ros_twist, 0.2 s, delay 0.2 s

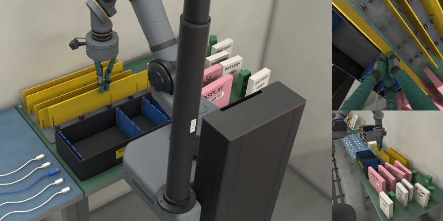R 538 -5 152, 0 0 -100, 100 0 0, 8. Base. Camera -621 689 1187, 59 -49 -64, -60 -80 6

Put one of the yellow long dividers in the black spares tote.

twist: {linear: {x: -0.177, y: 0.001, z: 0.018}, angular: {x: 0.00, y: 0.00, z: 0.00}}
gripper: {position: 0.000}
cmd_vel: {linear: {x: 0.000, y: 0.000}, angular: {z: 0.00}}
